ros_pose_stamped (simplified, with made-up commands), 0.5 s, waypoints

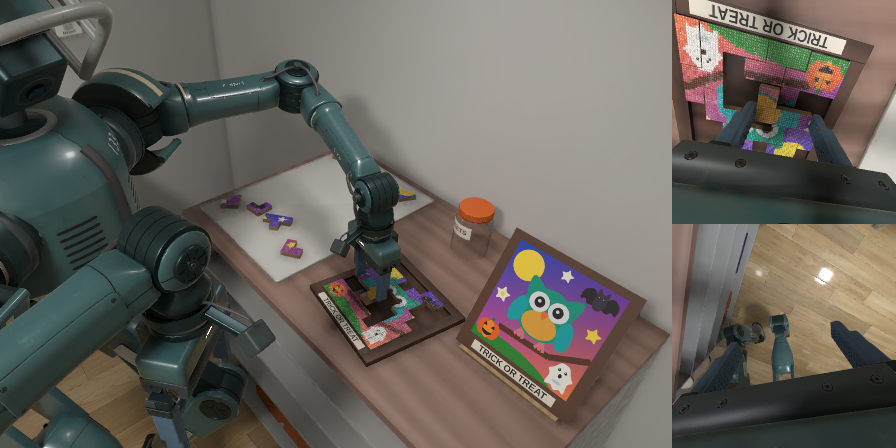R 354 -219 251, 0 0 -100, 0 -100 0, 110. L 487 210 40, 0 0 -100, -65 76 0, 66. Base. Camera 566 -532 756, -15 78 -61, 98 20 1
right_pose: {position: {x: 0.3540, y: -0.2192, z: 0.2505}, orientation: {x: -1.000, y: 0.000, z: 0.000, w: 0.001}}
right_gripper: {position: 0.1100}
left_pose: {position: {x: 0.4869, y: 0.2103, z: 0.0397}, orientation: {x: 0.347, y: -0.938, z: 0.001, w: 0.002}}
left_gripper: {position: 0.0661}
base: {forward: 0.0000, left: 0.0000, turn_left: 0.000}

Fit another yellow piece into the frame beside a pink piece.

right_pose: {position: {x: 0.3536, y: -0.2192, z: 0.2508}, orientation: {x: -1.000, y: 0.000, z: 0.000, w: 0.001}}
left_pose: {position: {x: 0.4865, y: 0.2123, z: 0.0277}, orientation: {x: 0.348, y: -0.938, z: 0.001, w: 0.002}}
left_gripper: {position: 0.0637}
base: {forward: 0.0001, left: 0.0000, turn_left: 0.000}
